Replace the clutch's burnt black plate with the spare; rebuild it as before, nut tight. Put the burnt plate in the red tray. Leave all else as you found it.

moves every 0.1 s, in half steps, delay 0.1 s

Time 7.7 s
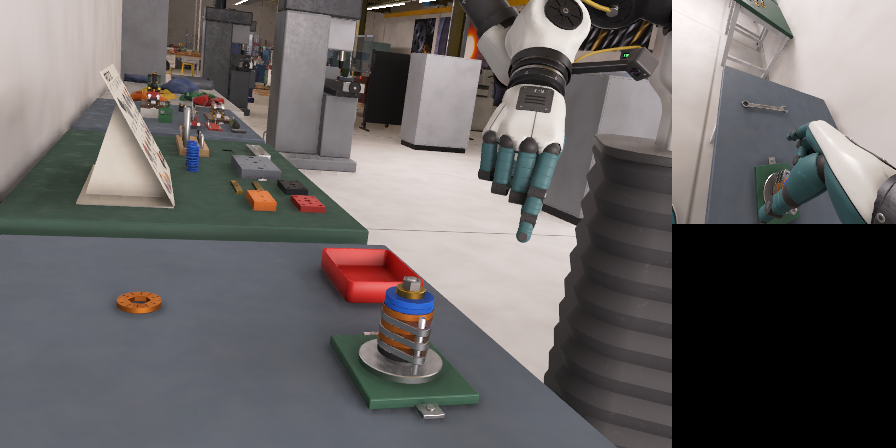C515 R559537408501600500465500406072t515488623i516605624m506544574r490540567l479539559e527439481

E347516
E332517
E324518
E321518
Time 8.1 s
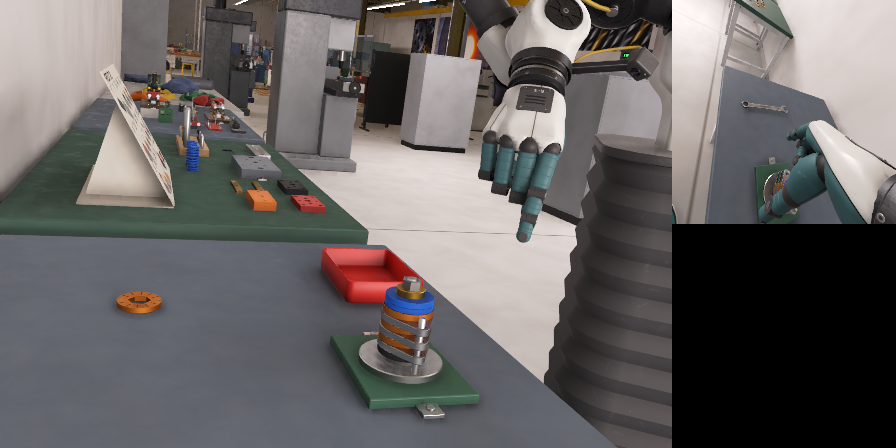C515 R559537408501600500465500406072t515488623i516605624m506544574r490540567l479539559e527439481

E325518
E335517
E351515
E373513
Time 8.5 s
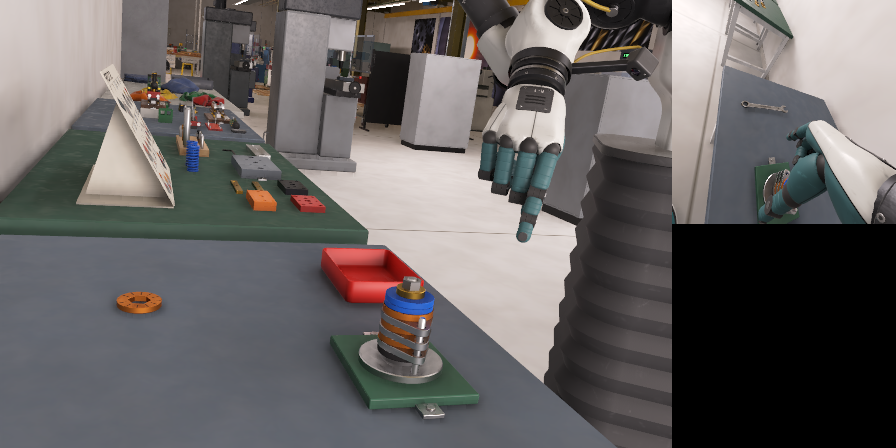C515 R559537408501600500465500406072t515488623i516605624m506544574r490540567l479539559e527439481

E399510
E429508
hold
hold
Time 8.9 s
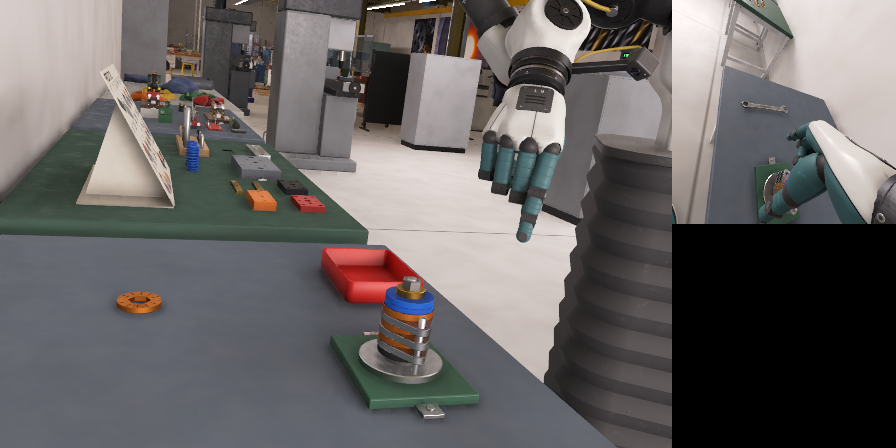C515 R559537408501600500465500406072t515488623i516605624m506544574r490540567l479539559e527439481

hold
hold
hold
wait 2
B499499500
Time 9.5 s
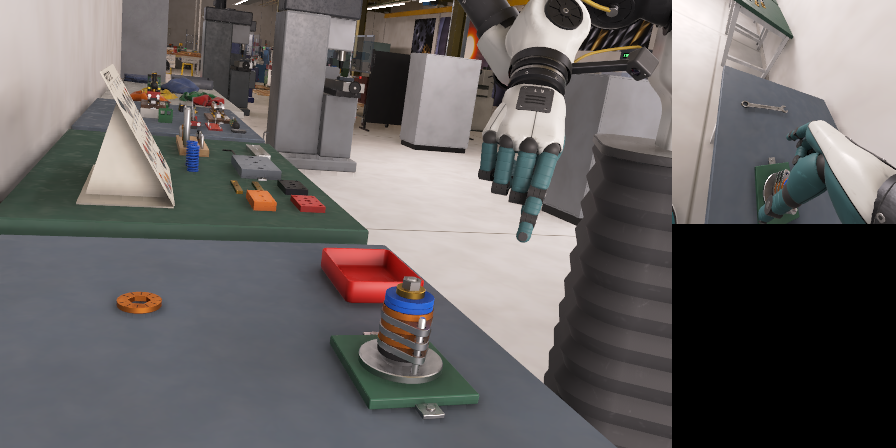C515 R559537408501600500465500406072t515488623i516605624m506544574r490540567l479539559e527439481

B495497502
B488492506
B479487510
B471482514
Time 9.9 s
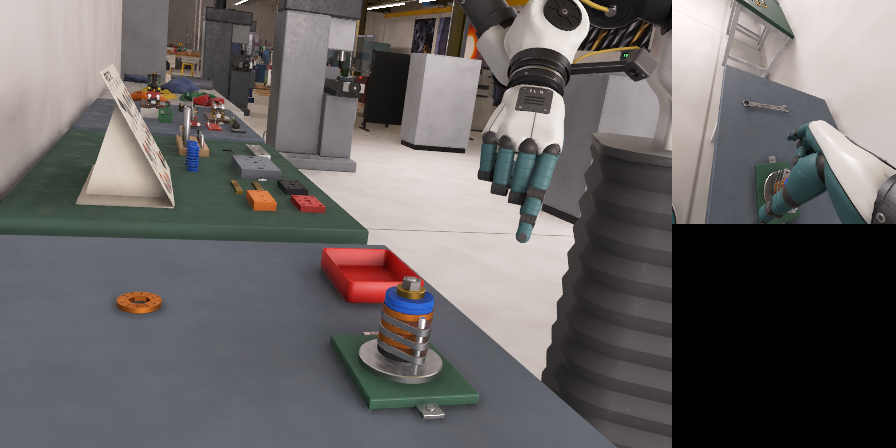C515 R559537411500600501467501406072t515488623i516605624m506544574r490540567l479539559e526439485

B466479516
B462476518
B461475519
B460474520
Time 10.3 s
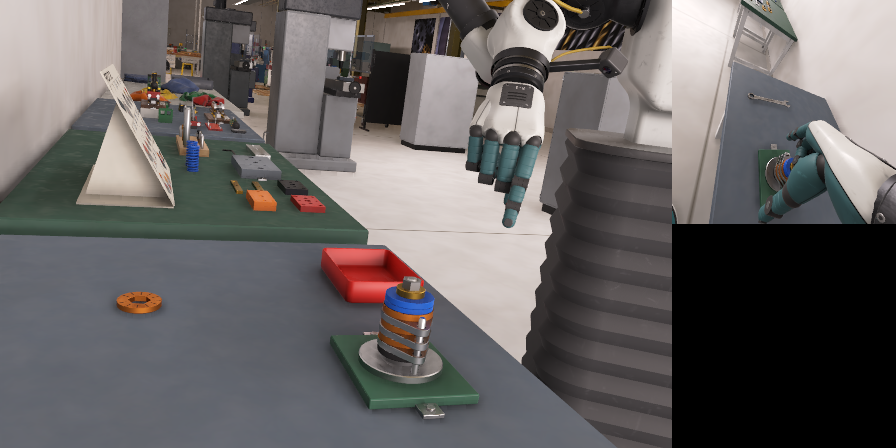C515 R559537425501600500472500404072t515488623i516605624m506544574r490540567l479539559e522439496

B462476519
B466479516
B470481514
B477485511
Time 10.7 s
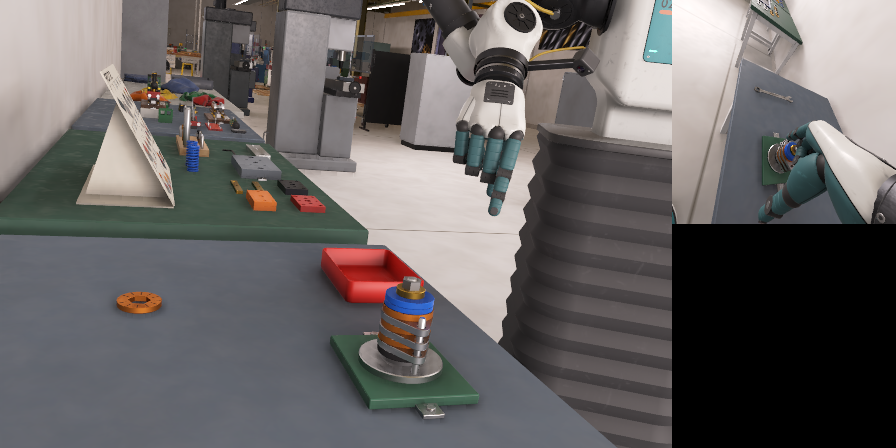C515 R558537436501600500476500403072t515488623i516605624m506544574r490540567l479539559e519439503

B484490508
B493496504
hold
hold
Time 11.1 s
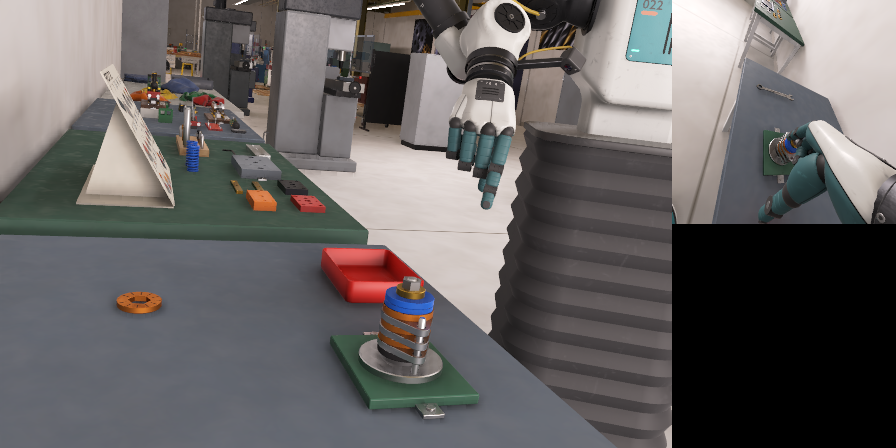C515 R557537441501600500478500403072t515488623i516605624m506544574r490540567l479539559e517438508

hold
hold
hold
hold
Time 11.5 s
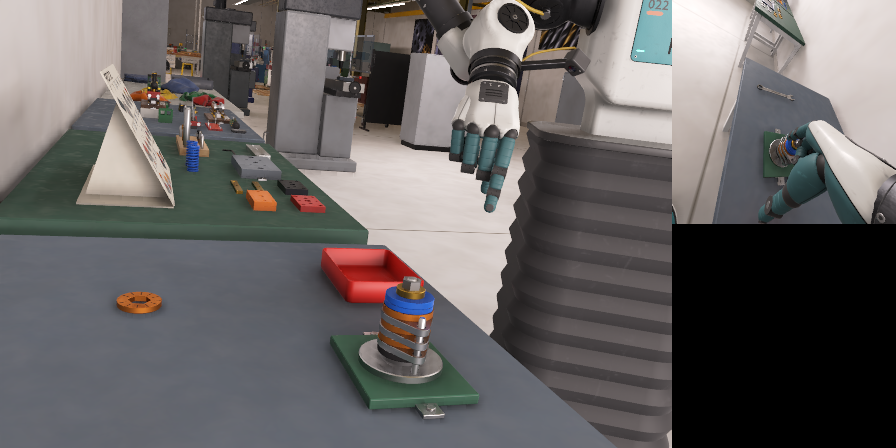C515 R557537440501600500478500403072t515488623i516605624m506544574r490540567l479539559e516439508

hold
hold
hold
R503498499
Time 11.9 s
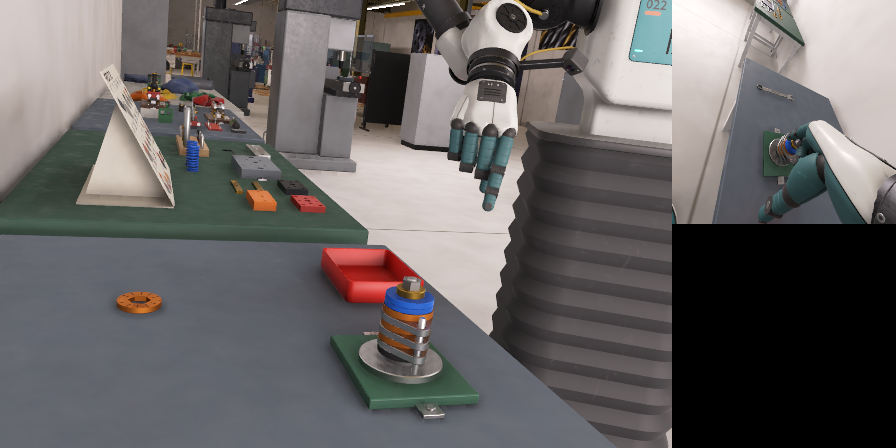C515 R557537440501600500478500403072t515488623i516605624m506544574r490540567l479539559e516439508

R499496497
R494492495497502501500
R488488492495502502500
R483486488492502503500
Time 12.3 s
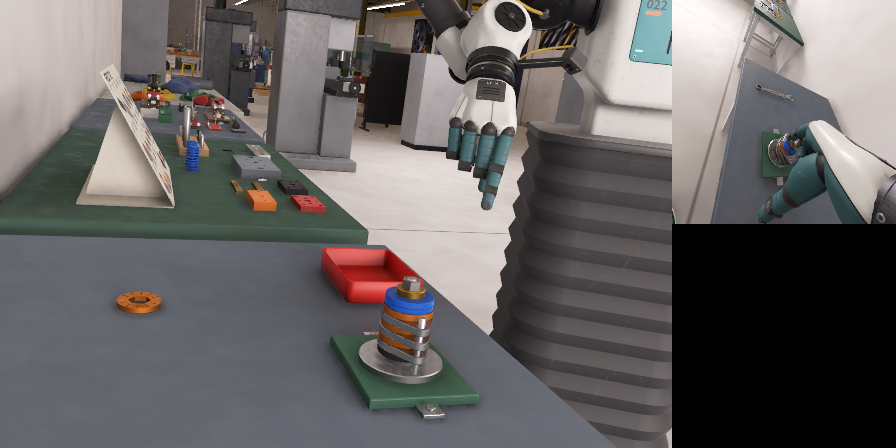C515 R556536440500600499477500403072t515488623i516605624m506544574r490540567l479539559e516439509

R478484486489502504500
R473480483489504506500
R468478483486506507500
R462476483486506507500
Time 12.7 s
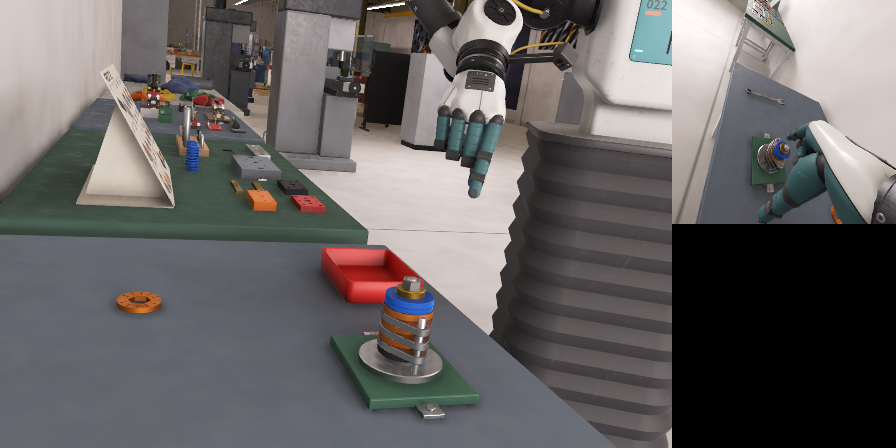C515 R551533437497600493475492403072t515488623i516605624m506544574r490540567l479539559e514442514

R455474482483506508500
R451472482485508509500
R448470483482510510500
R446470484482510510500
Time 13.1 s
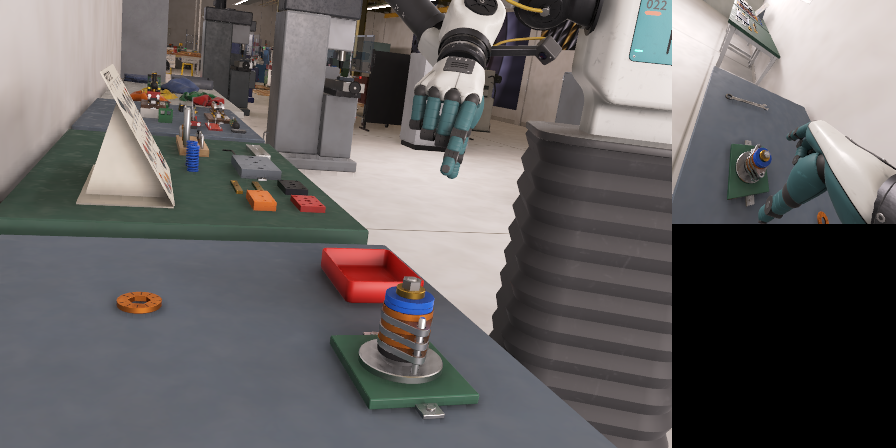C515 R542529433492598483472481406072t515488623i516605624m506544574r490540567l479539559e511449523

R440472488482512511500
R436474491483512512500
R434474494483514512500
R435478497484516510500
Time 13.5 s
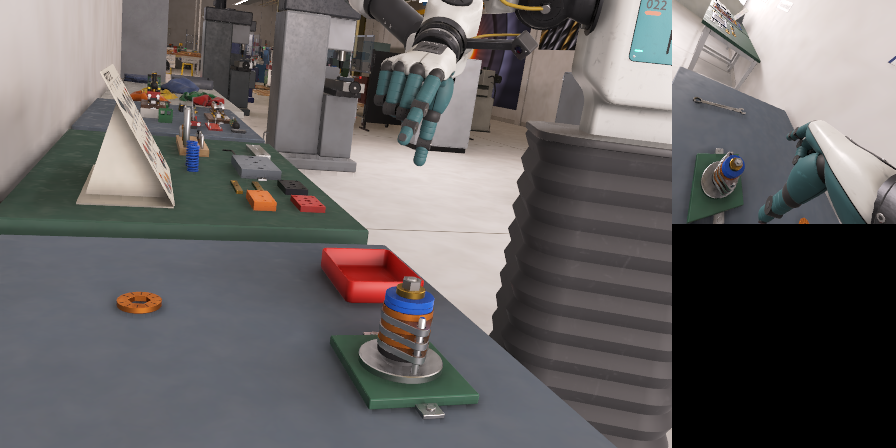C515 R527523431482594472466467412072t515488623i516605624m506544574r490540567l479539559e510463536

R436482501484518510500
R437488504487520509500
R438492507487520509500
R441500508490520508500
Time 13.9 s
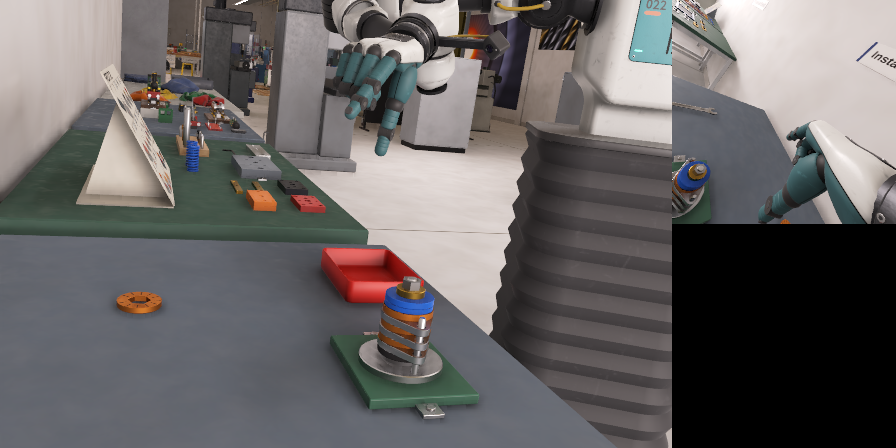C515 R514520431473590466457457420072t515488623i516605624m506544574r490540567l479539559e513480544

R447508511492520507500e538608524
R453514512495520506500e542606515
R460520510496520505500
R468526507497520501500
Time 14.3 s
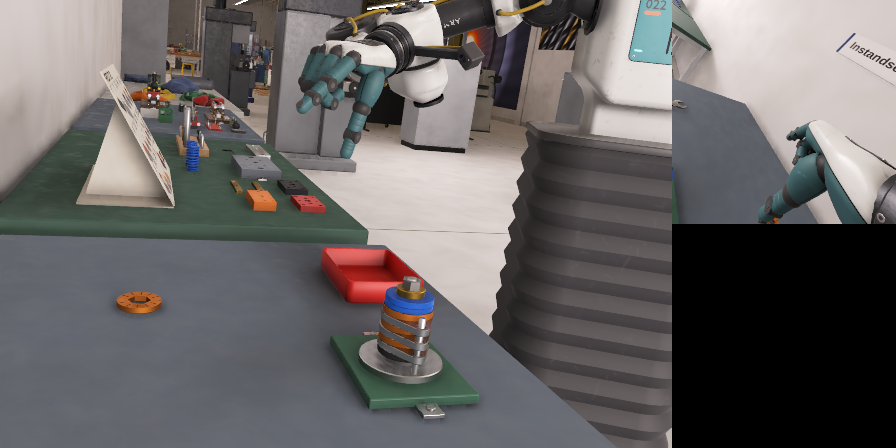C515 R505522433466588466450452427072t515488623i516605624m506544574r490540567l479539559e518496547

R475534506500520500500
R485538504501518498500
R493542501503516497500
R499544497505516494500
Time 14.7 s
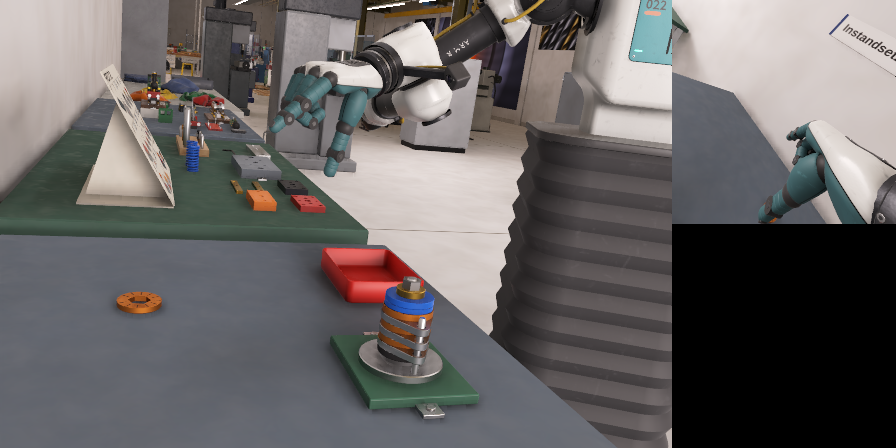C515 R500529435463588470441453434072t515488623i516605624m506544574r490540567l479539559e530516545

R505546494504518491500
R509546489503522488500
R513546486504526486500
R515544482504528482500
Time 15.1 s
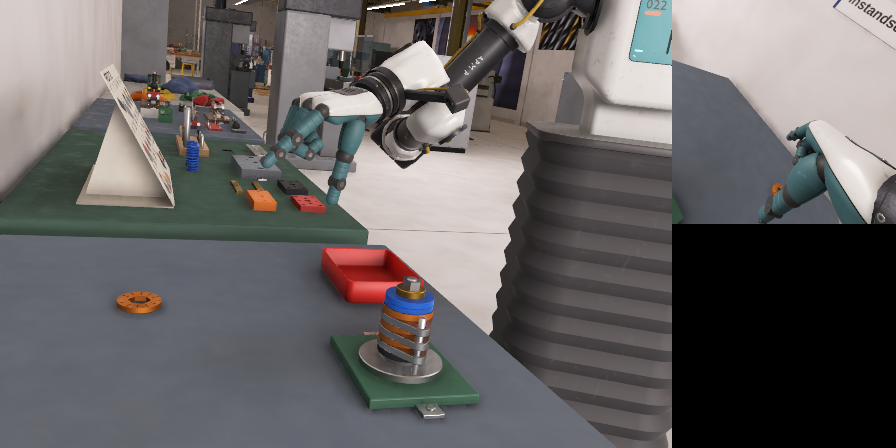C515 R501540434466592478428460443072t515488623i516605624m506544574r490540567l479539559e547534533

R518542480503532479500
R522538475503536479500
R530536472504540477500
R538528469504540477500
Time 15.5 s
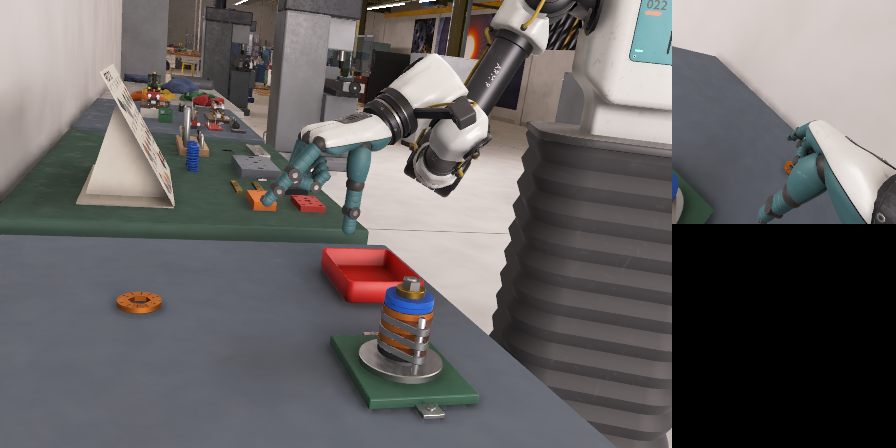C515 R505548430476596487412472460072t515488623i516605624m506544574r490540567l479539559e561541516

R544520467502540477500
R549512465504538477500
R552506467503536479500
R557498467504532482500
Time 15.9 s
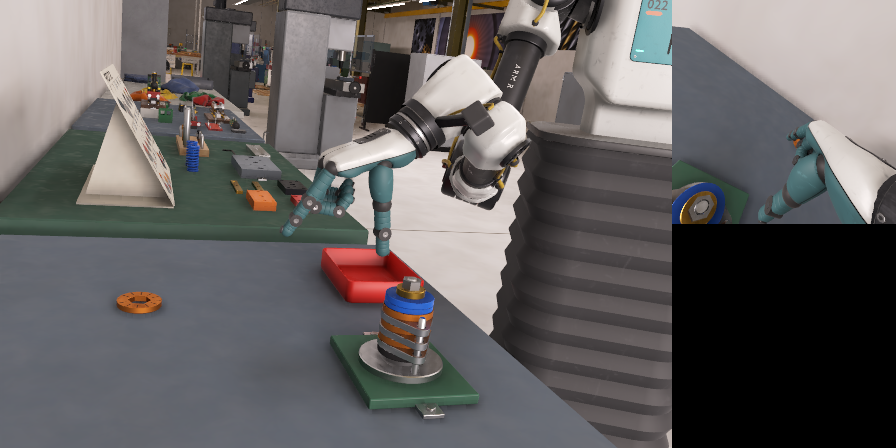C515 R515552423488599494402487484072t515488623i516605624m506544574r490540567l479539559e572540498

R557492471504528486500
R554488472505524489500
R551486475504522491500
R545484479504518491500
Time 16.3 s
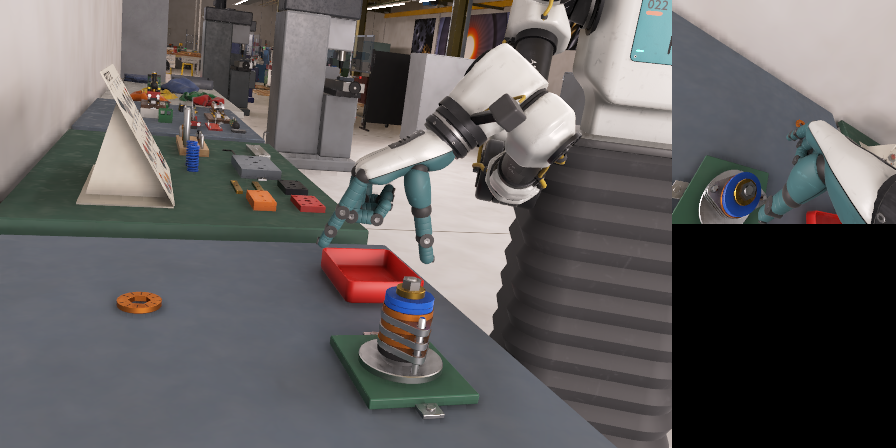C515 R525551418496600498400496501072t515488623i516605624m506544574r490540567l479539559e581536486

R539484482503514493500
R533486486502510495500
R526488490502508496500
R518490495
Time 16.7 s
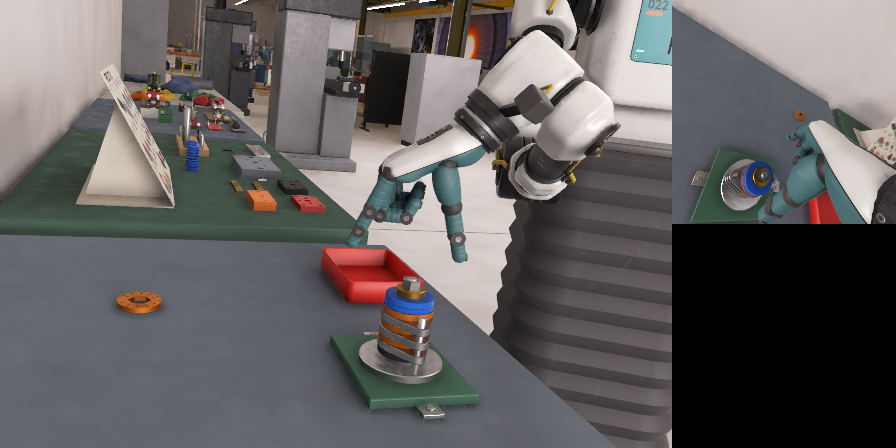C515 R531549415500600500400500509072t515488623i516605624m506544574r490540567l479539559e584533481

R510492498500502500500
hold
hold
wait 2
R504494502
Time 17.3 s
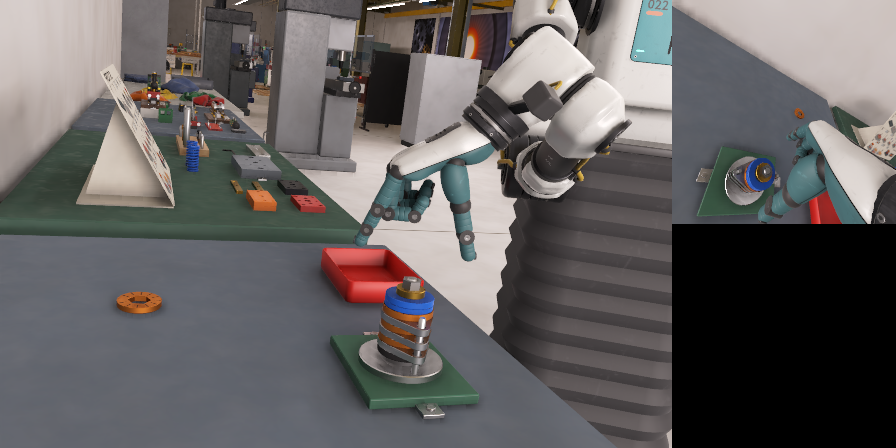C515 R533548414500600500401500510072t515488623i516605624m506544574r490540567l479539559e586532479

R505494504
hold
hold
R502496501
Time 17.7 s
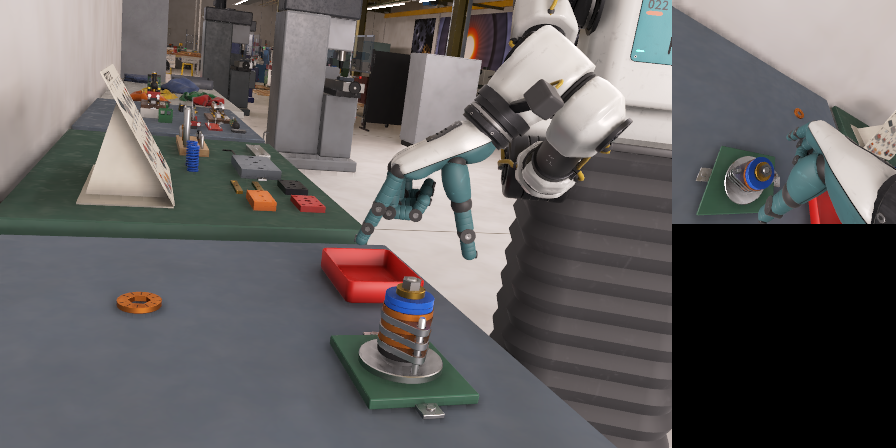C515 R533548414500600500401500510072t515488623i516605624m506544574r490540567l479539559e586532480

hold
R502498501t500506502i500494502
R504504502t500512501i500489501
R504512502i500488501
R504516502t500511500i500489500
R502514501t500511500i500488500
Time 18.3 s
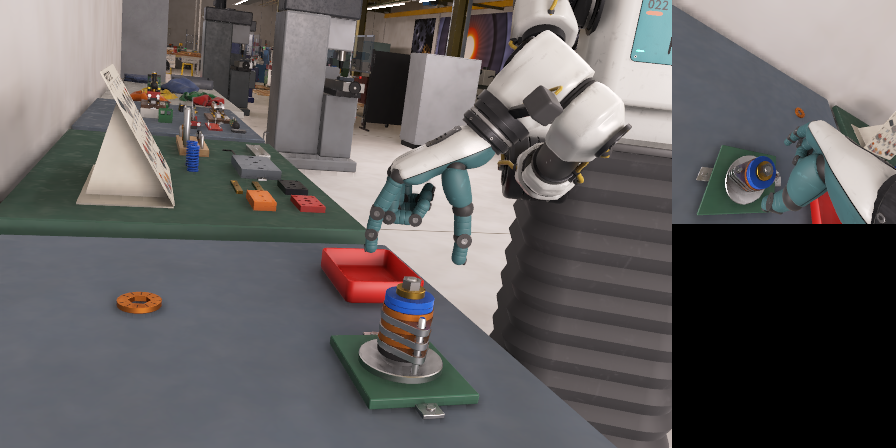C515 R533550414500600500401500510054t515499624i516593625m506544574r490540567l479539559e586533480

R502506501t500512500i500488500
Rt500512500i500489500
Rt500511500i500488500
Rt500510500i500488500
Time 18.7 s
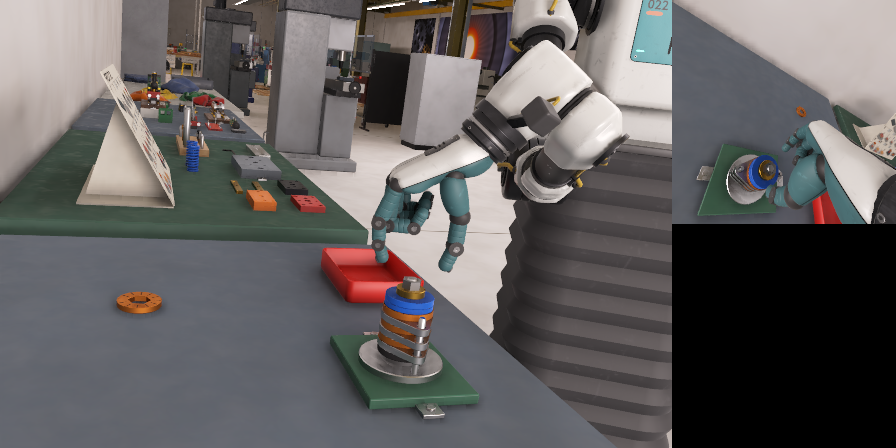C515 R533552414500600500401500510034t515513625i516579626m506544574r490540567l479539559e586533481

Rt500509500i500493500
Rt500509500i500495500
Rt500504499i500493499r500500499
Rt500500499i499498500
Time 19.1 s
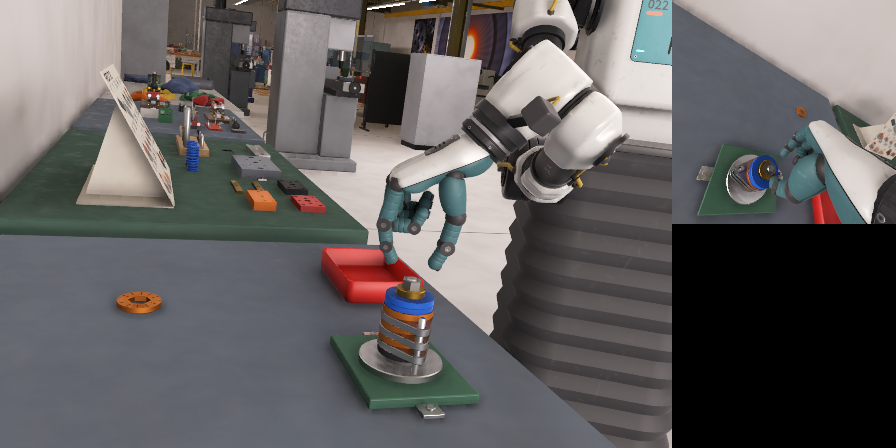C515 R533552414500600500401500510016t515525624i516568625m506543574r490540567l479539559e586533481

Rt500508498i500491498
R502500501t500502500i500501500
R503504499t500509498i501490497m500500499r500500499l500500499
R503508499t500498501i500504501m500500501r501500500l500501500
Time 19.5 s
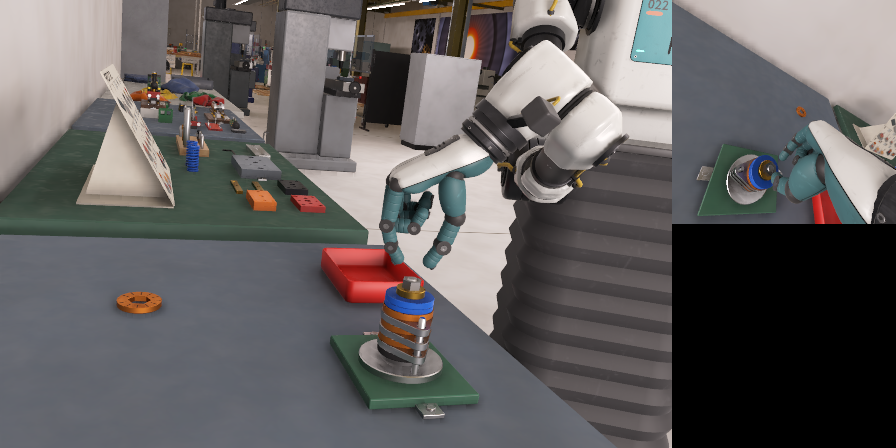C515 R533552414500600500401500510010t515529623i516563624m506544574r490540566l479539559e586533481

R504510500i499504501m500500501r500500501l500500501
R504510502m500500501r500500501l500500501
R504510502
R502508501
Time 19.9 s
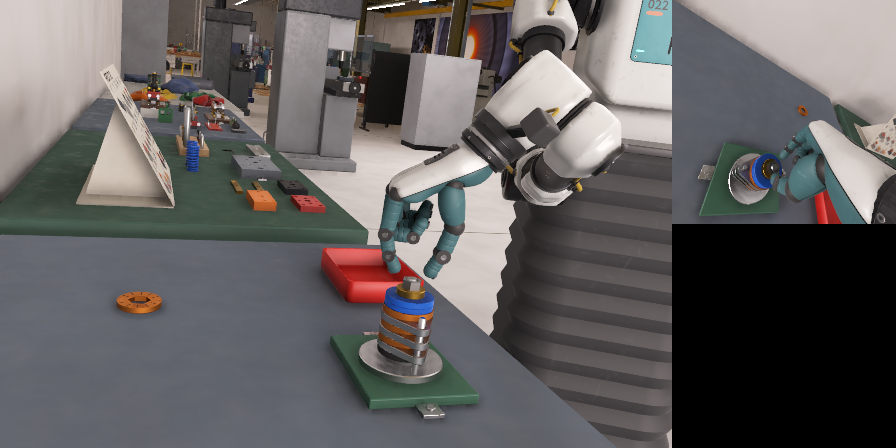C515 R533555414500600500401500510013t515527624i515567625m506544575r490540567l479539560e586534481

R501510503
R501510503
R503510503
R504508502
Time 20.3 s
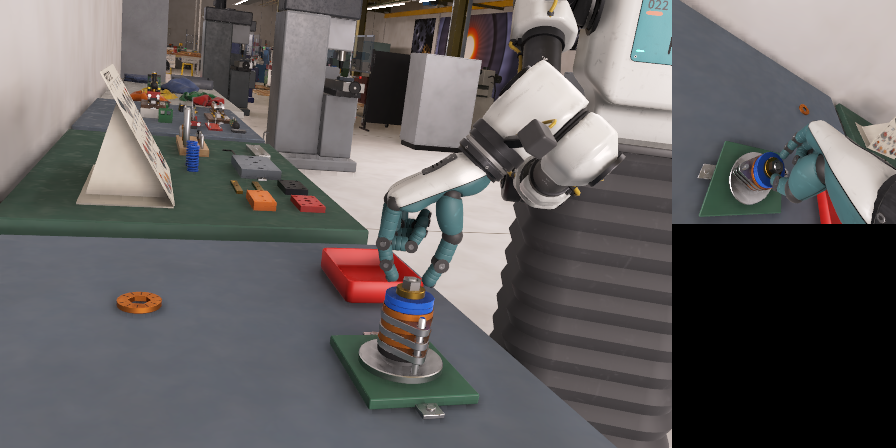C515 R533557414500600500401500510014t515527624i515567625m506544575r490540567l479539560e586534482

R502508501
R502508501
R502496501
hold
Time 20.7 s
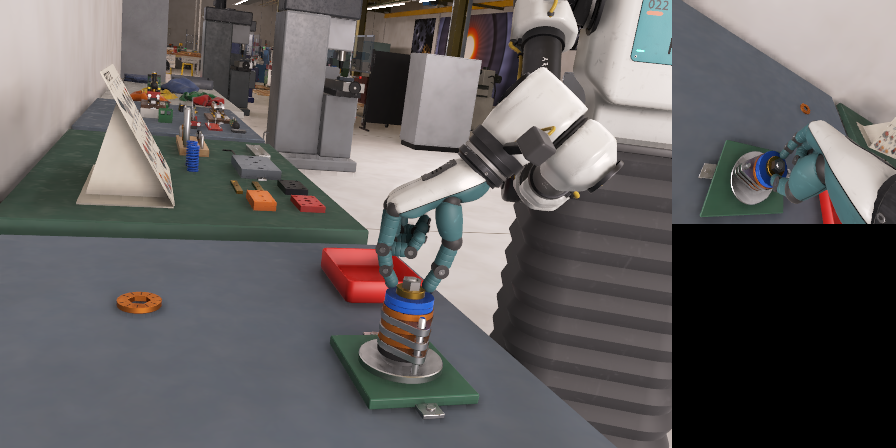C515 R533559414500600500401500510015t515526624i515567625m506544575r490540567l479539560e586535483

hold
hold
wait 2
R502494501t500502500i500499500r500500499
R502492501t501509498i501492498m500500498l500500499
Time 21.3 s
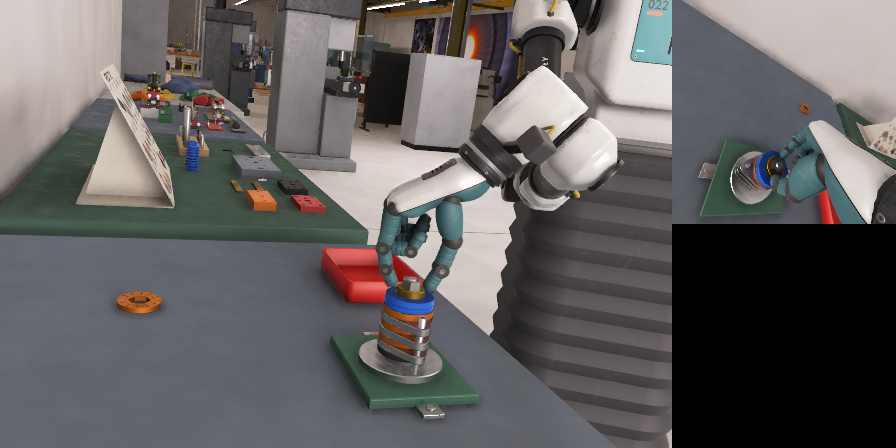C515 R533558414500600500401500510015t515525624i515567625m506544575r490540567l479539560e587534482

Rt501508498m500500497r500500498l500500498
Rt501507499r500500498
Rt500507499i500496499m500500498r500500498l501500498
Rt500508498i500495499r500501498
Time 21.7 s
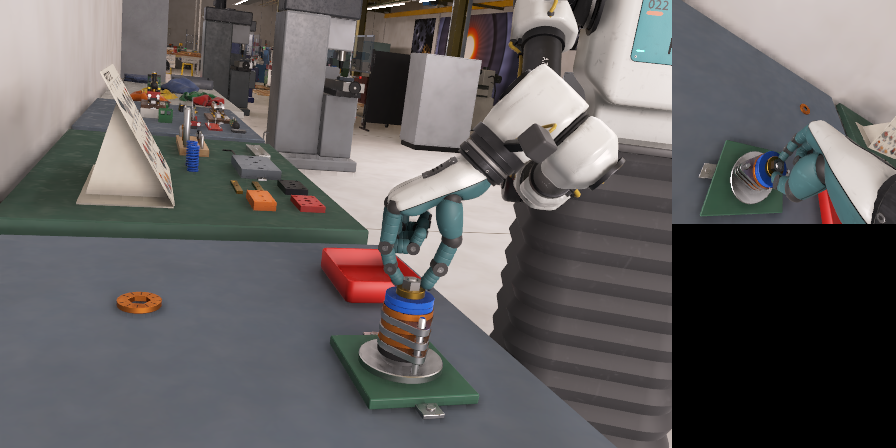C515 R533558414500600500401500510008t515530624i516561624m506544571r490540564l479539557e587534482

Rt501509498i501493499m500500498
R502496501500498500500t501511497i501492498r500501498l500501499
R502496501500490500500t501512497i502490497
R502496501500482500500t501514496i502489496m500500499
R501496503500474500500t501515496i502488496l500500499
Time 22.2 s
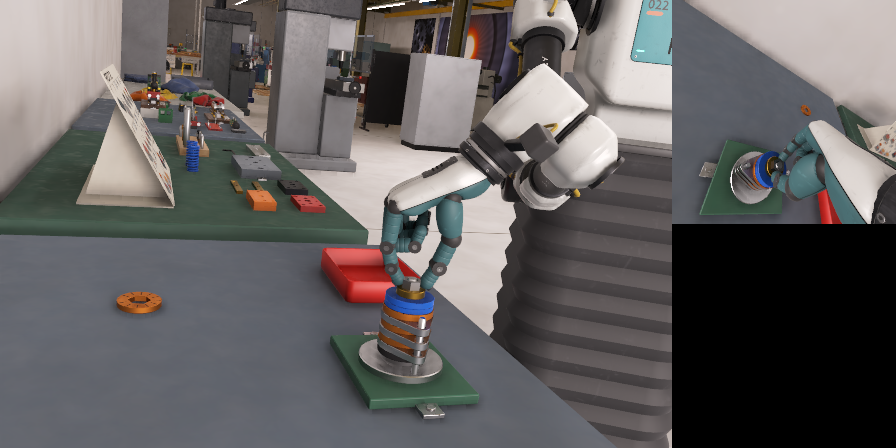C515 R533558414500600500400500505007t516530624i516561625m506544570r490541562l479540556e587535483

R502496501500468500500t500516495i502486495r500500499
R502496501498458499500t500517495i502485495m500500499
R502496501498452499500t500518494i503484494
R502498501500444500500t500519494i503483494
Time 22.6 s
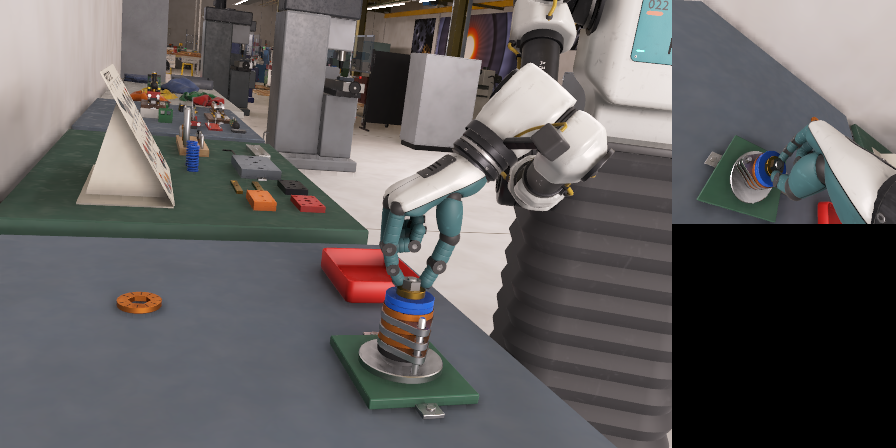C515 R533557414500600500402500479006t516531624i516561625m506544569r490541561l478540555e586538489

R502498501500442500500t500520493i503481493m500500499r500500499l500500499
R503496497500446500500t504518494i504480492
R506496496498454499500t504520493
R507498494498470499500t504520492i504479491m500500499
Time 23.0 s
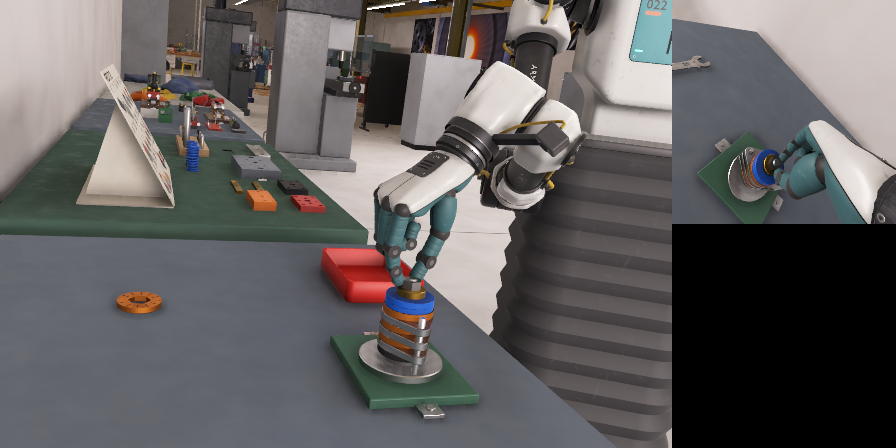C515 R532557415499600501415500447001t514536623i517560625m506544568r490541560l478540555e582541495

R508498493499484497500
R510498493t504521492i502477490r500501499
Rt505522491i503476489l501501499
Rt507521491i502473487m500500499
